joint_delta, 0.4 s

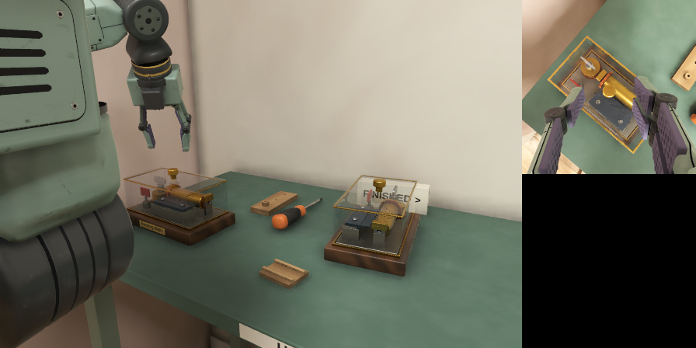R joints -94 107 65 119 87 89 -61, 645 242 1005, 40 24 -88, 52 -85 0, 57. Torso joints 593. Base. Camera 80 -282 1143, 84 47 -28, 48 -88 -3

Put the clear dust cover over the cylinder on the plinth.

R475525416511433547494558 B500500500
